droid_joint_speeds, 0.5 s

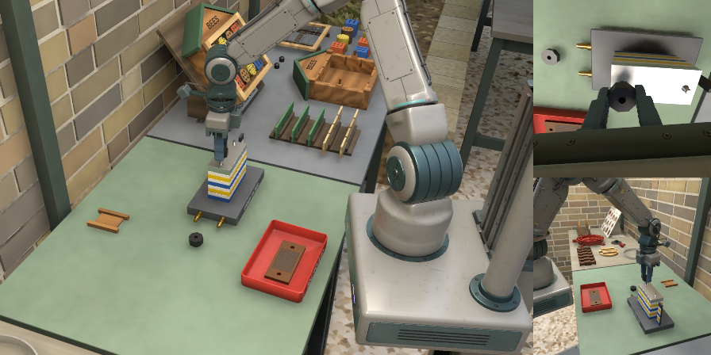R joints 69 40 51 111 -42 49 -170, 465 -241 168, 0 -1 -100, -10 -99 1, 31. Torso joints 571. Base. Camera 339 897 944, 1 -80 -60, -100 -5 5

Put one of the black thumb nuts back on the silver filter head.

[0.04, 0.09, 0.07, 0.02, -0.14, 0.01, 0.11, 1.00, -0.001, 0.000, 0.000, 0.000]
